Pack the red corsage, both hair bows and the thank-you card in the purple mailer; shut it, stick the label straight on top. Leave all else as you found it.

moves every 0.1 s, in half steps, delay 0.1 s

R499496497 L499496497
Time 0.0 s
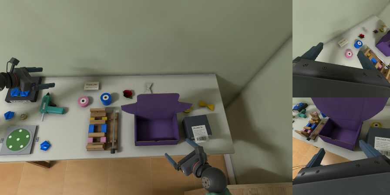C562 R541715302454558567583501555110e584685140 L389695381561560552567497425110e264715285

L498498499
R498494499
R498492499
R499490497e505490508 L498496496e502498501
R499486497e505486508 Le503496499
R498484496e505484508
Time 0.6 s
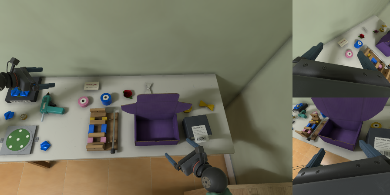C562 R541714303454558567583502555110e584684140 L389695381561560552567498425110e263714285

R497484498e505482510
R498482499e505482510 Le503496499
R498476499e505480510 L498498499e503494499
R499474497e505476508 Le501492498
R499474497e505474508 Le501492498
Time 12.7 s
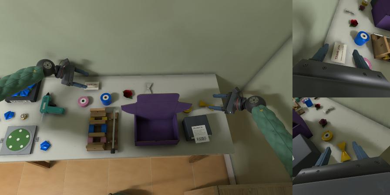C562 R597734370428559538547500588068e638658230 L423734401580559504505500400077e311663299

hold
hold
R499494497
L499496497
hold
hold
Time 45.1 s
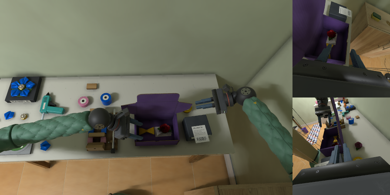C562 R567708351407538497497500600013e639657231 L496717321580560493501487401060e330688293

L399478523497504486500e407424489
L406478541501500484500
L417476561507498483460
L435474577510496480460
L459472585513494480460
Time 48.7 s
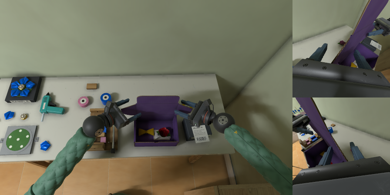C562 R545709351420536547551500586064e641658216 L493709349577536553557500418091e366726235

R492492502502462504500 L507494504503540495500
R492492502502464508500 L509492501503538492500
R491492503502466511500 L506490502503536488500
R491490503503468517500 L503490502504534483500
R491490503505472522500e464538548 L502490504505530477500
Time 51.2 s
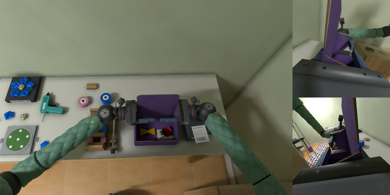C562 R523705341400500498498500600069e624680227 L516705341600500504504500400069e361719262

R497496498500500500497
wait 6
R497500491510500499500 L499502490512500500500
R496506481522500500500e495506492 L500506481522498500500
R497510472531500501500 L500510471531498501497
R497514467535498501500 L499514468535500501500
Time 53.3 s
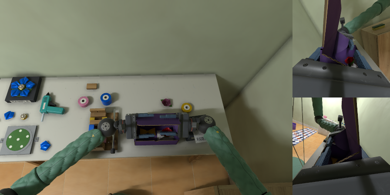C562 R523714328400499498499443582069e620688213 L516715328600499505505557418088e364723246

L470490495
L443484489499500502500
L423478483493496510500
L416476479486494517500e401458509
L425470480482492524500e405452524
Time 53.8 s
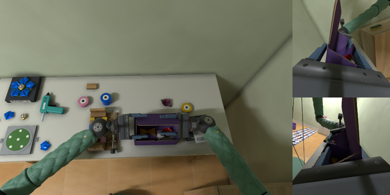C562 R523714328400499498499443582069e620688213 L506712326600502506504555417088e352720245

L444464487481490528500e430460531
L466452501480490530500e473478535
L478438515479490529480e508496539
L487424527478488531500e533506555
L497418534479488532500e550508578
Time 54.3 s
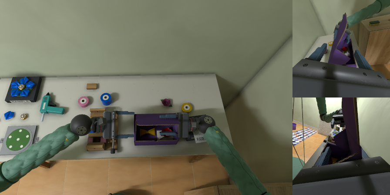C562 R523714328400499498499443582069e620688214 L492699326594533512499538407080e339712254

L506420535479490532500e565504598
R498498499500500500500 L518430531478490531500e576500610
L549458520479490529500
L576484509481490528500
L585504498484490525500
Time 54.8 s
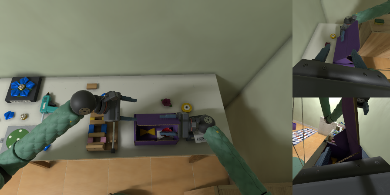C562 R523714328400499498499443582069e620688213 L500683334579560512501518402068e363713280

L580514488486492522500
L556524472488496514500
L533530464492498509500e543514492
L519540464490500508500e530514484
L512548470487500508500e522510485
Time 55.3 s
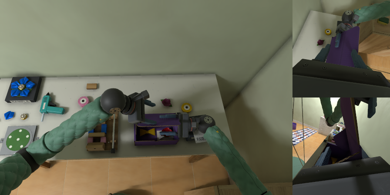C562 R523714328400499498499443582069e620688213 L516689329568573508504507400067e380716284

L510558480486500510500e517508489
L507562490485500512500e514506493
L502564504487500513500e512502500
L499560516487500513500e512498508
L498552525486500510500
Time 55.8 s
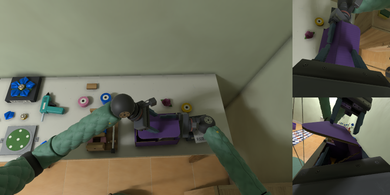C562 R523714328400499498499443582068e620688213 L518703325561579498503495400068e382717282

L497542529489500510500
L497524519494500506500
L497508508
hold
hold
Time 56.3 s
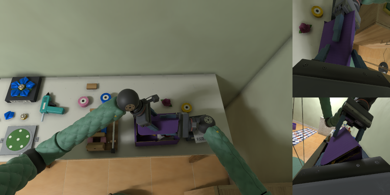C562 R523714328400499498499443582068e620688213 L518712330555583489503485401068e384716285

R497496498498500499517
hold
hold
hold
R513498499 L497500501
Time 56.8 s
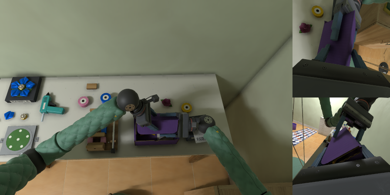C562 R523714328400499498499443582085e620688213 L518712330555583490503486401068e384716285

R540496500e512486503
R569494500e522478500
R590494501e523474498
R594492502499502502500
R580490502495504504500
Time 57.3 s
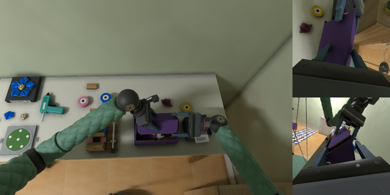C562 R540714329400499498499443583085e625683212 L518712331555583490503486401068e384716285

R558486502489510510500 L497502498507500500500
R531478504485518516500 L497510491516500501500
R515474503481522521460 L497518486526500500500
R511474502480522523460 L498524482533500500500
R513472502480522523461 L496526481535500501500e480510475
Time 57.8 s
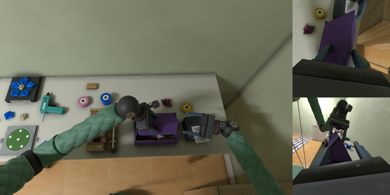C562 R552709330402485515521458588056e627681202 L519715328554584505504503400068e380717282

R514472500482522524500 L498530482538500501500e481510471
R514474500482522524500 L498530484536500500500e480508472
R516474498483524522500 L496526488531502501500e484506477
R517476497485524523500 L497520491519502500500e489504483
R520478494484522525500 L498514489502500497500
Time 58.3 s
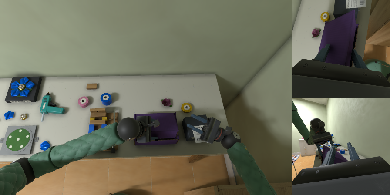C562 R557702330413469539546480586039e625682189 L519722325554579528503532405069e374719275

R522480493484522525500e486510455 L498508489486500496504
R523480491484524525500e483510453 L496504488473502494500
R524482489485522526500e477514451 L498504489467502493500
R525486488485522526500 L498508489463502490500
R526490486485522526500 L498510492463500490500
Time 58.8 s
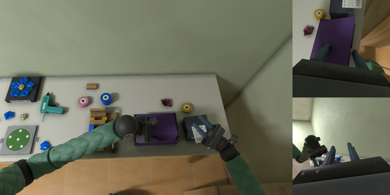C562 R564698328433458561565506576039e621685175 L519724322559580510503510401073e374719274

R527492484484522525500 L496512495465500491500
R526494481484522525500 L498512496471500493500
R526498481482520527500 L497514498479500496500
R526502481482520527500 L497510498487500498500
R525504480481518526500 L496506499
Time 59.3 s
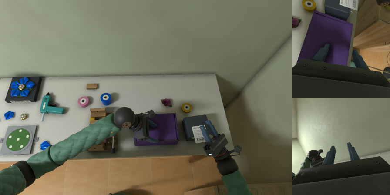C562 R572698324457456579573534559039e611689159 L519727321563577492503487401073e375719273

R523510479481518526500
R520512480481516526500e459516457 L497502498
R516516479478514526500e462512459
R513520480476514525500e461510460
R512520482476512525500e462510463
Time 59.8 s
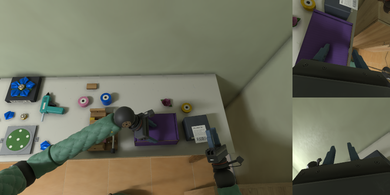C562 R578702319477465591569560540039e602692148 L519727321563577492503487401073e375719273

R508524481476510525500
R505524482476508525500
R503524485474506526500
R500524486474504526500
R498526484474504526500
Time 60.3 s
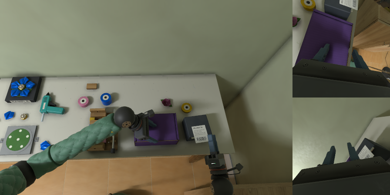C562 R580710314492486599552584516039e590694136 L519727321563577492503487401073e375719273

R497524486475502524500
R495524490473502523500
R495524490472502525500
R493522488472500525500
R493522488473500523500
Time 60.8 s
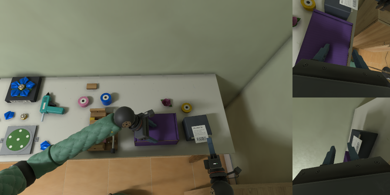C562 R579717311493511599531595492039e585694132 L519727321563577492503487401073e375719273

R492520490473500523500
R490520489472498525500e492506502
R490518489473498523500e497506505
R492516490475500520500e502504508
R493512493480500516500e506502509
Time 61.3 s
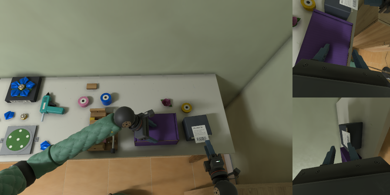C562 R577723308488533594510594468039e583695131 L519727321563577492503487401073e375719273

R493506496488500511500e506502509
Re506502506
hold
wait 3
R501498498
hold
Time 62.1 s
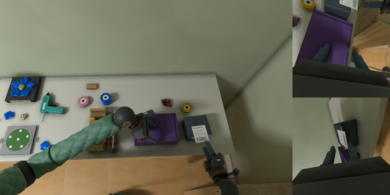C562 R577725308486537592506593463039e584695132 L519727321563577492504487401073e375719273

R498498499
hold
hold
R495512518500498500500e502514525 L496480499
R493528536e502526544 L492460505501500496460
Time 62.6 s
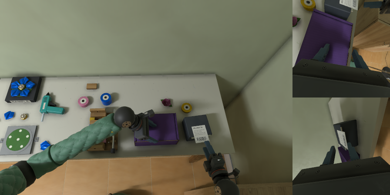C562 R577726310486537592506593463039e584696134 L518726321563577492504486401073e375719274

R493526541 L477460528508500488460
R493516533500500500462 L459474548512498482460
R492506519 L451484554514498478460
L451490554514498478463e452492483
L459492548512498482500
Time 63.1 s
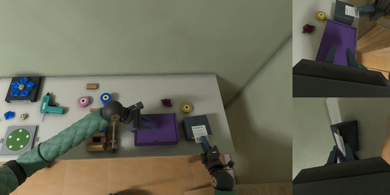C562 R576731317486537592506593463011e583701141 L510720332573568499503495400033e366717273

L473494535509498487500
L484498518505500492500
R499494497
R500474493
R500452488
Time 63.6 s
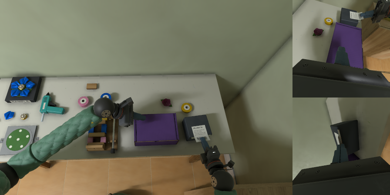C562 R576729317485537592506593463000e584700140 L505719338579562503503500400000e359716270

R499444487e494500494
R497450491
R499470494
hold
hold
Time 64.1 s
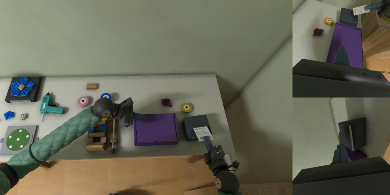C562 R576720315486538592506593463000e583700139 L505719338579562503503500400000e359716270

hold
R472494503500502500500
R444490509500504500500
R421488515500504500500e394564526
R407488518500506500500
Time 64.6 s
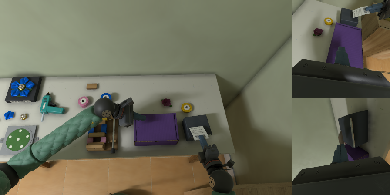C562 R566719317487538592505593463000e569708141 L505719338579562503503500400000e359716270

R401486519501506498500
R403488518501506498500e373548534
R401488519500506500500e362542536
R404488519500506500500e366532537
R404488519500506500500e371524533
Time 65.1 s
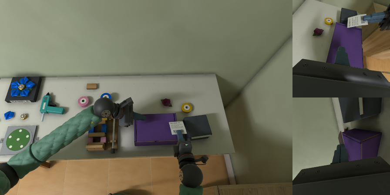C562 R542716322493538592503593463000e539719147 L505719338579562503503500400000e359716271

R406488515500506500500e375516531
R425492513500504500500e401506524
R441500509500502500500
R461508505
R476512504
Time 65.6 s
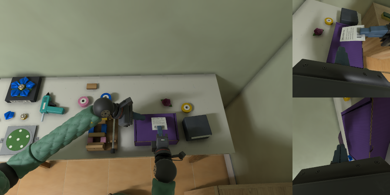C562 R520716326497538593502593462000e508722153 L504719338579561503503500400000e359716270

R488508500
hold
hold
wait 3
R504498498
R507498497
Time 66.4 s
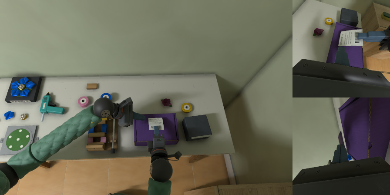C562 R519717326496538593502593462000e507722153 L505719338579561503503500400000e359716270

hold
hold
R499498497
R499500497
R501512498
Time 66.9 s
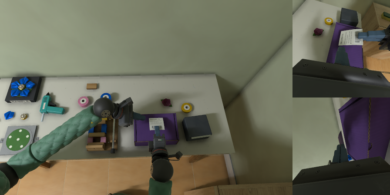C562 R519717326496538593502593462000e507722153 L505719338579561503503500400000e359716270

R501526498500502500500
R501530498e493500500
R499526497e496500499 L506498499
R501522498e502500501 L527500499
R501516498e503502502 L552502501
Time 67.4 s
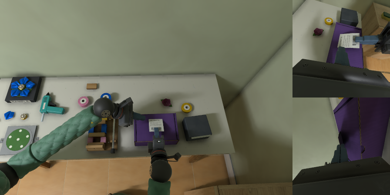C562 R519724326497538593502593462000e507721151 L506720338579561503503500400000e361716271

R504508498e502502504 L568506502
L569514500
L542524499
L514536497
L501530496
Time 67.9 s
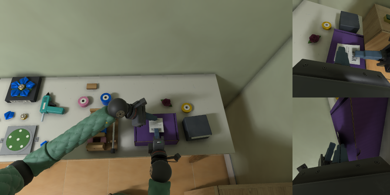C562 R520726326497538593502593462000e507721151 L520725339579562503503500400000e373719273

L498520499
L500508500
hold
hold
hold
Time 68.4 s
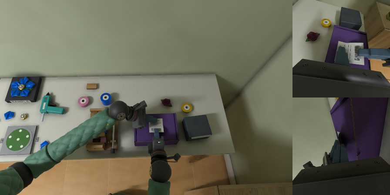C562 R519726326497538593502593462000e507721151 L520728339579561503503500400000e372719272

R499498497500500500510
hold
hold
hold
R500496488
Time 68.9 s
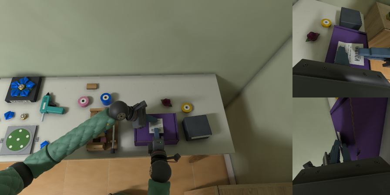C562 R519726326497538593502593462010e507721151 L520728339579561503503500400000e372719272

R502494468 L499504497
R516484458
R534468463e533492471
R552454475e546498487 L503504492
R566446483e560504499 L502504482
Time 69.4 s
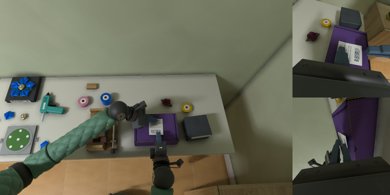C562 R524721319497538593502593462010e514718144 L520728339579561503503500400000e372719271

R571440489e569506507 L500504474
R570440491e570504510 L500504471
R560448492502500501540e561502509 L501504469
R548458493502500501540e549502508 L501504469
R532470495500500500540e532502509 L501506469
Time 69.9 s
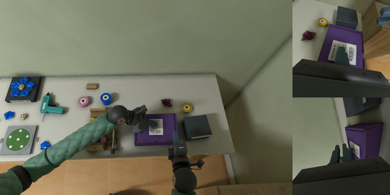C562 R542707316497537593501593463010e531719145 L520728332579561503504500400000e371721267

R511486498500500500540e512502508 L500506471
R501496498500500500535 L498504470
L499504468
L499504476
hold
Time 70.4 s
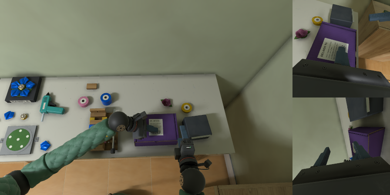C562 R545704316496538593501593462075e533719145 L520728325579561503503500400000e370722263

hold
R498498499
L499502497
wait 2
R497498498
hold
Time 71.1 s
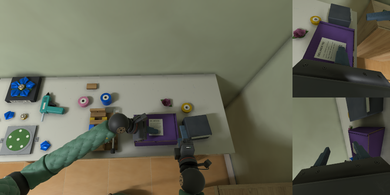C562 R545704316497538593501593462075e533719145 L521729324579561503503500400000e370722263

hold
hold
L498480499
L492456497499498502540
L472440491500492500540e490500489
L450436484499486497540
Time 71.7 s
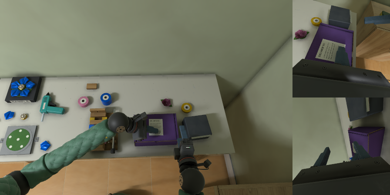C562 R545705316497538593501593462075e533719145 L519723324579562504505500400000e369722262

L434442481501482496540
R497496498 L425448480502480497540
L423452479501480496527
L427456481501480496500
L443464484501484496500
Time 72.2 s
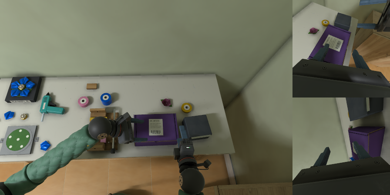C562 R544704316497538593501593462075e533719145 L501708319579559518522500402075e355721248

L460474488501488498500
L478486493
L492494497501498498500
hold
L501498498500500500500
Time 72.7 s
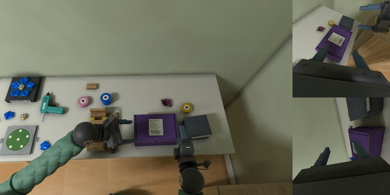C562 R544704316497538593501593462075e533719145 L493704317578557524530500404075e351720242

hold
hold
hold
hold
hold
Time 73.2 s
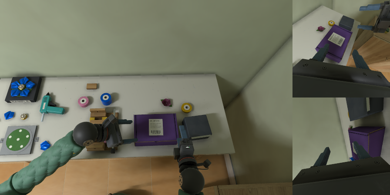C562 R544704316497538593501593462075e532719145 L493704317578557524529500404075e352720243

hold
hold
hold
L499498497
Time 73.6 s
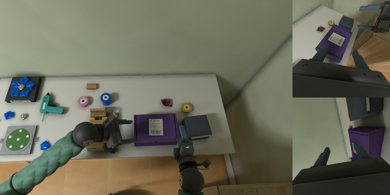C562 R544704316497538593501593462075e532719145 L493704317578557524529500404075e352720243

done
